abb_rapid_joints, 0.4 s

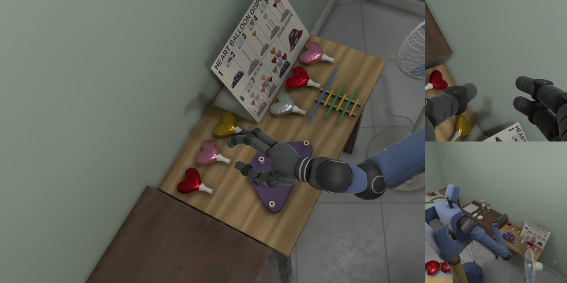R joints 26 40 -59 123 37 -57 58, 806 -133 385, 94 11 -33, 34 -46 82, 50, tips 0 -37 176, 15 35 178, -15 35 178. Torso joints 923. Base. Camera 434 237 1526, 35 -29 -89, -83 -54 -16
MoveAbsJ [26.2,40.4,-59.1,123.1,36.7,-57.3,58.3], vmax, fine, tool0;
g_MoveTo 50.0;
Set_thumb [0.0,-37.0,176.4];
Set_index [15.2,35.4,178.4];
Set_middle [-15.2,35.5,178.4];
Set_torso [923.5];
Set_base [0.0,0.0,0.0];

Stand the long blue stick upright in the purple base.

MoveAbsJ [20.1,33.8,-52.2,116.5,50.0,-64.0,72.8], vmax, fine, tool0;
Set_thumb [0.0,-36.6,176.9];
Set_index [15.2,35.7,178.4];
Set_middle [-15.2,35.7,178.4];
Set_base [-0.1,0.0,0.0];
